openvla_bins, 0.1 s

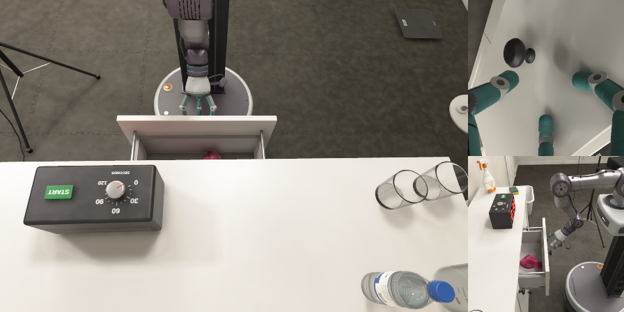R -108 -120 868, -3 88 47, 7 47 -88, 54, tips 0 -34 123, 29 17 122, -29 17 123. Camera 908, 7 -40 -92

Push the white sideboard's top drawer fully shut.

128 137 124 127 128 128 117 128 128 128 128 128 128 128 128 128
